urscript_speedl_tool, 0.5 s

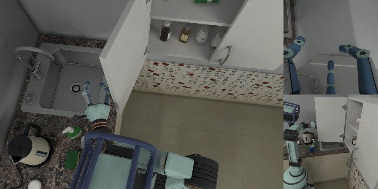R -179 840 338, -23 8 97, 46 -87 18, 75, tips 0 -74 146, 27 16 146, -27 16 146. Camera 1341, 2 94 34, 100 -2 0

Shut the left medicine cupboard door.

speedl(in_tool([-0.086, 0.062, -0.016, -0.16, -0.24, 0.01]), a=5)
rq_move(167)
set_thumb([0.000, 0.028, -0.001])
set_index([-0.009, -0.005, 0.000])
set_middle([0.007, -0.004, 0.000])
